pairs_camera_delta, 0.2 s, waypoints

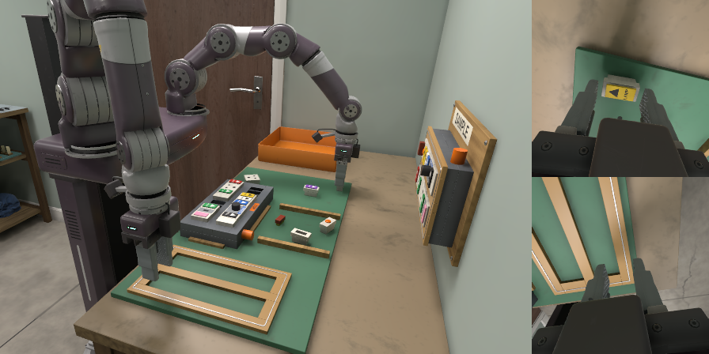R -195 160 616, -3 91 40, -33 37 -87, 33. L 237 4 1089, -3 91 40, -27 38 -88, 55. Base. Camera 481, 3 -92 -40

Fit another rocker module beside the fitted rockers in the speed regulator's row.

R: position x=+0 y=+0 z=+0 rotation rx=+0.1 ry=+0.0 rz=+0.0 | L: position x=-1 y=+6 z=+3 rotation rx=+0.1 ry=+0.2 rz=-0.4 grip=-40 | base forward=+0 left=+0 turn_left=+0.0
